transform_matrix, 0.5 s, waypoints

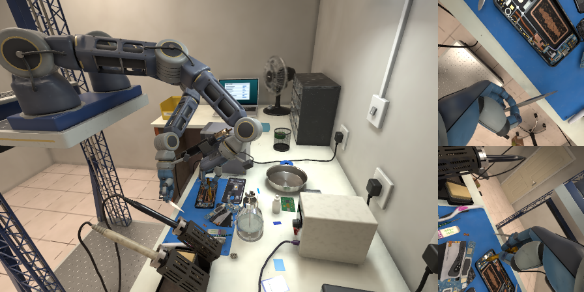R 646 -100 103, -13 3 -99, -94 -31 12, 0, tips 17 34 103, 21 47 105, 5 44 105, -9 32 50. L 484 -117 24, 15 -94 -32, 10 -30 95, 0, tips 15 -31 90, 17 -43 92, 6 -37 58, -8 -34 51. Camera 813 -630 516, -21 87 -45, 98 20 -6
right matrix: 0.305 -0.943 -0.135 0.646 -0.950 -0.311 0.025 -0.100 -0.066 0.120 -0.991 0.103; gripper: 0.000; thumb: 0.017 0.034 0.103; index: 0.021 0.047 0.105; middle: 0.005 0.044 0.105; ring: -0.009 0.032 0.050
left matrix: 0.984 0.103 0.148 0.484 0.173 -0.303 -0.937 -0.117 -0.052 0.947 -0.316 0.024; gripper: 0.000; thumb: 0.015 -0.031 0.090; index: 0.017 -0.043 0.092; middle: 0.006 -0.037 0.058; ring: -0.008 -0.034 0.051

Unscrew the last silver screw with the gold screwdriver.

right matrix: -0.615 -0.786 -0.057 0.647 -0.786 0.606 0.122 -0.100 -0.061 0.120 -0.991 0.104; thumb: 0.014 0.044 0.099; index: 0.019 0.039 0.102; middle: 0.005 0.039 0.102
left matrix: 0.985 0.094 0.144 0.485 0.167 -0.312 -0.935 -0.116 -0.043 0.945 -0.323 0.024; thumb: 0.015 -0.033 0.089; index: 0.016 -0.041 0.091
